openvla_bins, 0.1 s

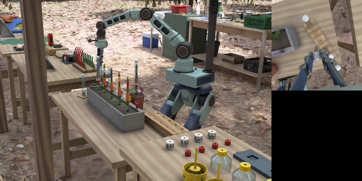R -271 -204 2577, -7 96 28, -46 -28 84, 25. Camera 1550, 1 -95 -31

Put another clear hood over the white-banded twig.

138 123 119 128 128 128 41
